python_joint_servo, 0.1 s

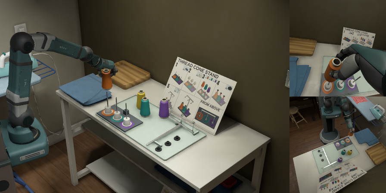R joints -17 5 117 14 40, 566 185 257, 11 44 -89, 97 -25 0, 37, tips 15 20 124, 24 71 126, 7 71 126. Torso joints 554. Base. Camera -206 -1654 1274, 41 76 -50, 87 -49 -1
arm.servo_j([-0.289, 0.086, 2.043, 0.236, 0.696])
arm.gripper.move(0.037)
arm.move_thumb(0.015, 0.020, 0.124)
arm.move_index(0.024, 0.071, 0.126)
arm.move_middle(0.007, 0.071, 0.126)
torso.move(0.554)
base.move(0.000, 0.000, 0.000)

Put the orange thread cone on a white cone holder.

arm.servo_j([-0.290, 0.086, 2.070, 0.215, 0.695])
arm.gripper.move(0.022)
arm.move_thumb(0.018, 0.046, 0.116)
arm.move_index(0.022, 0.056, 0.122)
arm.move_middle(0.006, 0.058, 0.121)
